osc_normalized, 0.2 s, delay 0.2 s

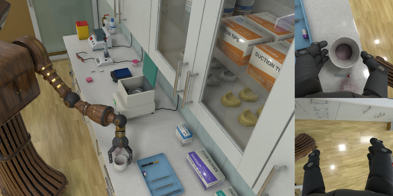R 418 -371 475, 43 3 -90, 68 -67 30, 126, tips 0 -75 145, 23 74 147, 0 74 147, -23 74 147. L 730 57 60, 23 -47 -85, -90 -44 0, 86, tips 0 54 145, 23 -50 146, 0 -50 146, -23 -50 146. Camera 1183 -756 1308, -27 72 -64, 92 39 4

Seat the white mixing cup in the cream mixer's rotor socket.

[0.000, 0.000, 0.000, 0.000, 0.000, 0.000, -1.00, 0.000, 0.000, 0.000, 0.000, 0.000, 0.000, 0.000, 0.000, 0.000, 0.000, 0.000, 0.000, 0.000, 0.000, 0.000, 0.000, 0.000, 0.000, 0.11, 0.000, 0.047, 0.000, 0.000, -0.020, 0.006, 0.000, -0.018, 0.000, 0.000, -0.020, 0.006]
